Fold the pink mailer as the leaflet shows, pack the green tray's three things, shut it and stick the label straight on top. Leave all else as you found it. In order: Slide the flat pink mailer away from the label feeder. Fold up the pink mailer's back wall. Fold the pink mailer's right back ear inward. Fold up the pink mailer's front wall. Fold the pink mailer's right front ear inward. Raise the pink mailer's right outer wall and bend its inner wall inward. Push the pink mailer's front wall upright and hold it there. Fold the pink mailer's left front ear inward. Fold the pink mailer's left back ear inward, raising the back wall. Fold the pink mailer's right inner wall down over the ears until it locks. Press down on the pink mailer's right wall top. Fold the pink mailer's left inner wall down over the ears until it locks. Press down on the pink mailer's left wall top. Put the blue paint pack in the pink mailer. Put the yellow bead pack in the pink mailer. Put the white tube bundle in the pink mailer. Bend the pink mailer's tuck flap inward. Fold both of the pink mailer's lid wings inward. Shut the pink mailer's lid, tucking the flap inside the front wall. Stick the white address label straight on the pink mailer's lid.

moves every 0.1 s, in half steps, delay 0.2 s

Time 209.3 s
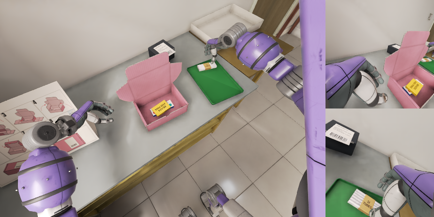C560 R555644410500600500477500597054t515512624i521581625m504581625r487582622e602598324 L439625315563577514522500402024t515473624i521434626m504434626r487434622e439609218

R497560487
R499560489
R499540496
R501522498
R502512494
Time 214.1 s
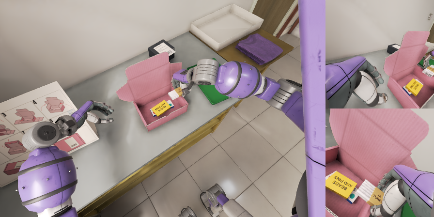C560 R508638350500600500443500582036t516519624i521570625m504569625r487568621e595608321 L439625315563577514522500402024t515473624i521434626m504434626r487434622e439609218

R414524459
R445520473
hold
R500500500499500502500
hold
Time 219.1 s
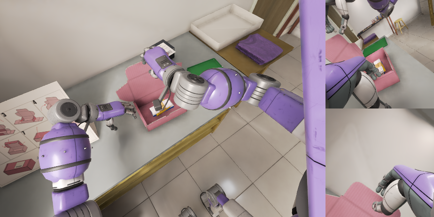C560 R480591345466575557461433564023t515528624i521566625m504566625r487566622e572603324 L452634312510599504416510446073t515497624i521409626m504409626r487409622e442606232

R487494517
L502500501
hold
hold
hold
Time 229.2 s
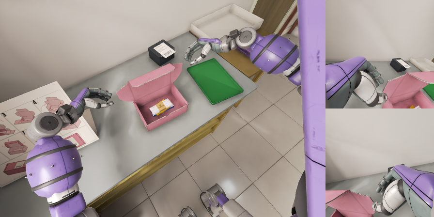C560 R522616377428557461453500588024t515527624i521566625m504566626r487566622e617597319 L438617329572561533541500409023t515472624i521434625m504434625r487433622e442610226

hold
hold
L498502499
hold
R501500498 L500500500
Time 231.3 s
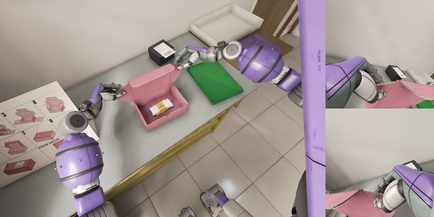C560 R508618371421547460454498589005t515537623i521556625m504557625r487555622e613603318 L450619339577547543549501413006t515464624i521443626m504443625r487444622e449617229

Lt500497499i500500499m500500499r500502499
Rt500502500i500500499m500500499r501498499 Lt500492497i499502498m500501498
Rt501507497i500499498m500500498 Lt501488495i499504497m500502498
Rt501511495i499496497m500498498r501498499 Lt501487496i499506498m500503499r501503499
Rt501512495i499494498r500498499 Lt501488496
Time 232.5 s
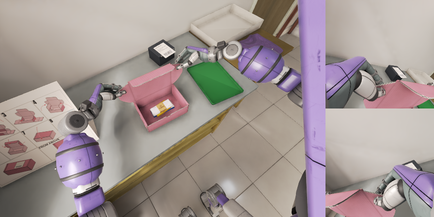C560 R508618371421547460454498589000t516539624i520552625m504552625r487551622e613603318 L450619339577547543548502413000t515461624i520447625m504447625r487448622e449617229

R507502479501532502500 L513502483502468501500e508528453
R504502476501530502500e528506480 L514502485502468501500e514528460
R500502477501528502500e510542470 L513502489502468499500e524532471
R499502481499530502500 L515502491502470499500
R498504483499530504500 L517502492502472499500
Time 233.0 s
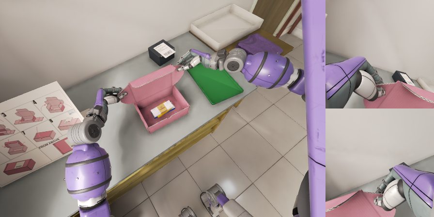C560 R509618368414547479475497597000t515539624i520552625m504552625r487552622e621600315 L452619337564547560567503426000t515460624i520447625m505447625r487447622e451623220

R496504483499530504500 L518504492502470499500
R494504482499532502500t501510497 L520504495502470499500
R492504482499532502500 L521504497502470499500t502490497r501505498
R489504479499534504500 L525504498501468498500
R488506476499536504500 L530506497501464496500e568528516
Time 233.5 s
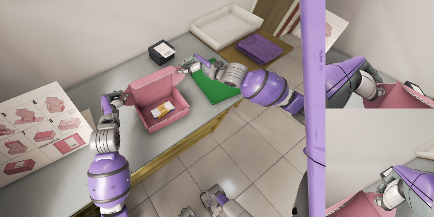C560 R510618365411545504502495600000t515539623i520553625m504552625r487552622e618616305 L453619334545545577585505447000t515460624i520447625m505446625r487446623e463633217

R484506473499538504500 L531506500503460497500e557520513
R482506475499540504500 L532506502502462499500e549514517
R477508478499536504500t500508497i500492497m500496498 L533506507502466499500t500490496i500508496m500503499r500501499e542510521
R474508479501528504500 L532506510504472499500e534504521
R474508481501524504500 L530508512504476499500i500508497r500499500e526500521
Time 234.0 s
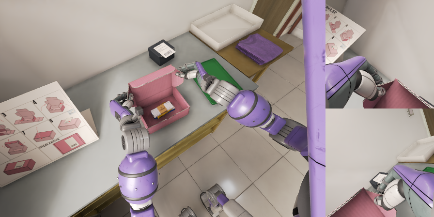C560 R509618360416542535536495593000t516540623i520554625m504552625r488550621e602633293 L458619333517542589598505479000t516460624i520445626m505447624r488450621e478640221

R476508481501520504500t499508498i500493498m501497499 L529506509504480499500t500492497i500507498m500503499e518498519
R488514476507510506500t499503499i500497499m500498499e484514473 L527512499508490502500t500497499i500504499m500502499r500500501e500502494
R500522469511496507500t499500500i500499499m500499499 L527520484513504507500t500501500i500502499m500502499r500501500e490510460
R513538456509488504500t499498500i500498499m500499499r500502500 L529536466509512506500t499502500i500501499m500501499r500500499e492516436
R522552448504488501500t500498500i500499499m500499499r500503500 L532552455503514503500t499502500m500501499r500498499e499516423
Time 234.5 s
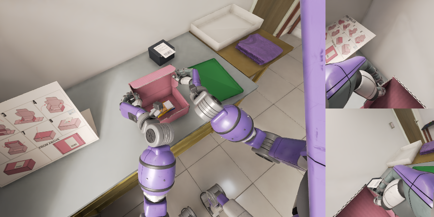C560 R506619357424536554556493583002t516539624i521558627m504555626r488550621e589640285 L463619333497537593600506501001t517459624i521441626m504444625r488449621e483640223

R524562448502492499500 L531560452501510502500r500498500e508514421
R522564454504494501500i499496499r500501500 L526564457503506503500e517510428
R514546471i499495499 L518546472504502501500e516506453
R505524487t499501499m501498498 Li499505499m501503499
Ri500494498 Li499506498m501503498
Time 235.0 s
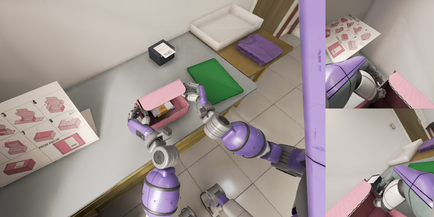C560 R512630345420530551551489586008t516536624i521561626m503556626r488552621e604641272 L469630322501531595599511495007t516463624i521438626m504442625r488448621e484644205

Ri500494498m500498499 Lt500499500
Rt500498500i500496498m500500499r500502500 Lt499500500m499501499
Rt499491501i499503498m500508500r500508500 Lt499496499m499501500
R499504502t499488501i500505498m501510500r500508500 Li500504499
R501504502t499492500i500505498m500510501r500509500 Lt500496499
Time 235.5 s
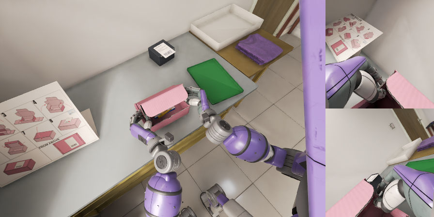C560 R513632343419530551550489586007t516536623i521560626m504555624r488553621e606641270 L470633320501530595599511495007t516463624i521440626m505443625r488447621e485644202

R503504503t500498500m500505501r500508501 Lt500498499i500505499
R510504492t500502500i500501500
R519504476
R526502465i500500501
R529500466i500499501
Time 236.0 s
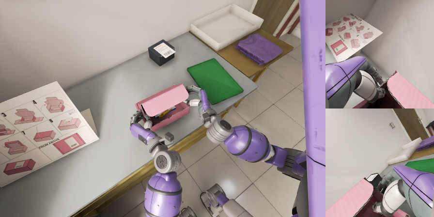C560 R514633343419530551550489586025t515527624i521566624m504566625r488566622e607641269 L470633320502530595599511495004t516461623i521440626m504443625r488447621e485644202

R539496483e541486486 L500502500
R549494502t500497500i500502501m500503500r500503500e553476503
R544492515500490492500t500492500i500508500m500508500r500508500
R532490521498480483500t500489500i500511500m500511500r500511500
R521488522498474477500t500491500
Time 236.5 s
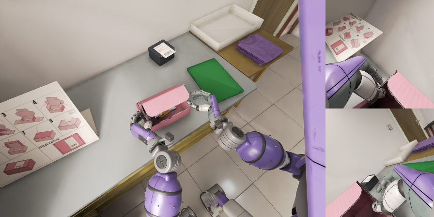C560 R523632337419531551550489586024t515527624i521566625m504567625r488567622e617638264 L471633320502530595599511495004t516461623i521441626m504444625r488447621e485644203

R515488522500472475500
R511490521502470476500
R509492523502472476500
R507492522502472476500e535414571
R503490521505472474500e528410569
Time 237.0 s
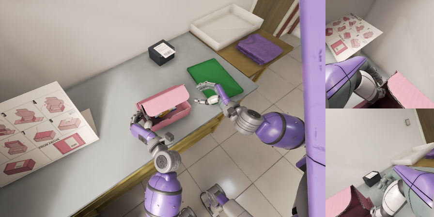C560 R529630342417547531525482595046t515516624i521577625m504578625r488578622e634621282 L471633320502530595599511495004t516462623i521441626m504444625r488447621e485644203

R499492520507472475500
R495496517508472477500
R493498521509470480500
R490500524510472484500
R485502527512472487500
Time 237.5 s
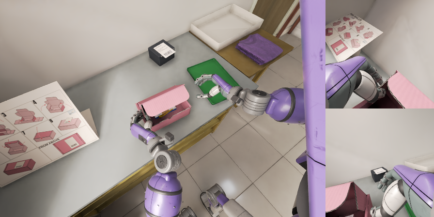C560 R529629346424564513495474597046t515516624i521577625m504578625r488578622e640600298 L471633320502530595599511495004t516462623i521441626m504444625r488447621e485644203

R483502527511472488500
R483502527511472488500
R481502526511472488500
R479502524513472491500
R477500523515472491500
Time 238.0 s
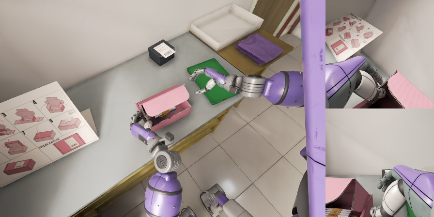C560 R526630353431573501467467588047t515516624i521577625m504578625r488578622e637593306 L471633320502530595599511495004t516462623i521441626m504444625r488447621e485644203

R478500521515472491500
R479500519514472493500
R478500513512476495500
R483500508509484496500
R490500508507490498500
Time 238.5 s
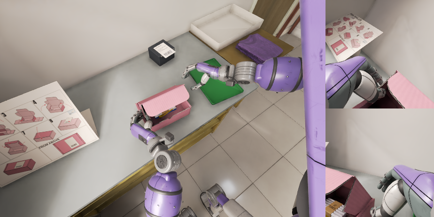C560 R520631358438578493442461572047t515516624i521577625m504578625r488578622e630585315 L471633320501530595599511495004t516462623i521441626m504444625r488447621e485644203

R486502507506490500500e470452527
R488502507507488498500e459432531
R494500507509486496500e458430526
R493500502516480496500e460448521
R486506496518476494500
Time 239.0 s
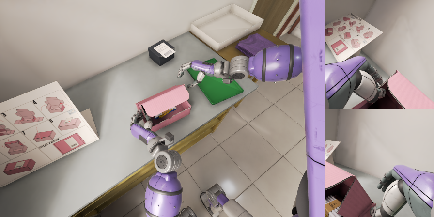C560 R516631360440580491433457561047t515516624i521577625m504578625r488578622e621571323 L471633320502530595599511495004t516462623i521441626m504444625r488447621e485644203

R484506492519474497500e467488514
R482506489519474499500e477500510
R481506487519474499500e479506509
R484502490515480500500
hold
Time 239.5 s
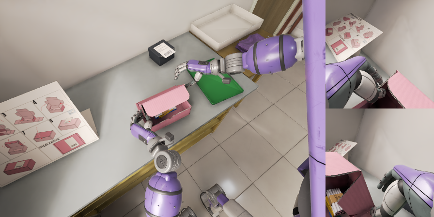C560 R513632359444583492422450537047t515516624i521577625m504578625r488578622e613564327 L471633320502530595599511495004t516462623i521441626m504444625r488447621e485644202

R500502500502498501500
hold
R500500500
R493502494502494501500
R485506486504484499500e477502509
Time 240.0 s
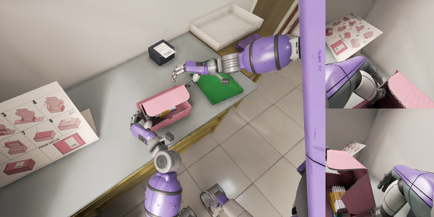C560 R511632358445583493419448527047t515516624i521577625m504578625r488578622e610564328 L471633320502530595599511495004t516462623i521442626m504444625r488447621e485644203

R482514481504482499500e477512509
R486522482504490499500e498526501
R494526484
R501524488500500500500
R502518494
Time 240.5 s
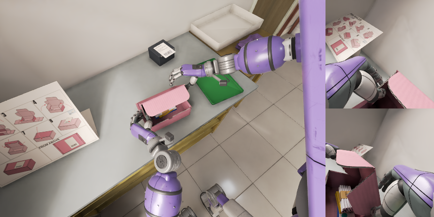C560 R507635354446584490416448517047t515516624i521577625m504578625r488578622e607567329 L470633320502530595599511495004t516462623i521442626m504444625r488447621e485644203

R501520498
R500520500i501499500 Lt500498500i500502499
hold
Rt499495501 Lt501498500
Rt499493501i500496500
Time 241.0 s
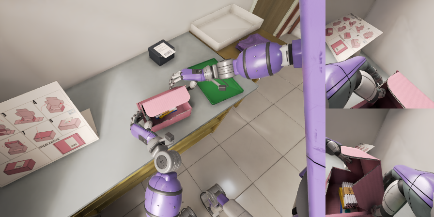C560 R508638353445583490417447517044t516520624i521580625m504578625r488578622e608570329 L471633320502530595599511495004t516461623i521442625m504444625r488447621e485644203

Li500503499
Rt498492501i500495500 Lt500499500i500502500
Rt498491501 L498500501t499500500i499500500
Rt498490501i500495500 L496500501t500501500i500499500m500499500r500499500
Rt498490501i500494500 L494500500t500502500i500498500m500498500r500498500
Rt498489501 L498502491t500502500i500497500m500497500r500497500
Rt498488501 L505502474t500502500i500497500m500496500r500496500
Rt497488501 L510502463t499508500i500494500m500493501r500491500
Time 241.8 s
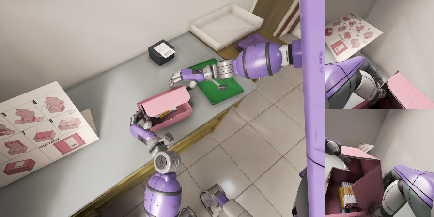C560 R508638353445583490417447517044t516519624i521579625m504578625r488578622e608570329 L470633320502530595599511495008t516464624i521440626m504442625r488446621e485644202

Rt497488501i501495500 L513502458t499509500i500496500r500491500
Rt497487501 L500500459m500496500r500492501e493492455
L475496462t500502500m500498500e472486458
L464486470495504505500t500503500i500496500m500496500r500494500
Rt497487500 L475474483486508515500t500508500i500491500m500490500r500490500
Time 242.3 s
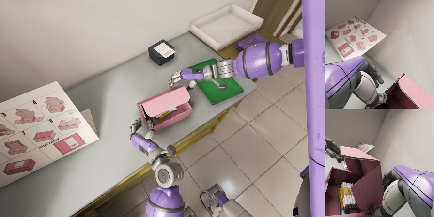C560 R507638353445583490417447517045t515518625i521578626m504578625r488578622e608570329 L471633309502530595599511495023t515473624i521435625m504435625r488435621e486644193

Rt497486500i500495499 L489460495481510524500t500513500i500486500m500486500r500489500
L496452501480512528500r500489500
Rt497486500 L498448501482514530500e439476519
Rt497485500 L498450499486514531500e440474516
R502520499 L501454504486514531500t500501500e447474519
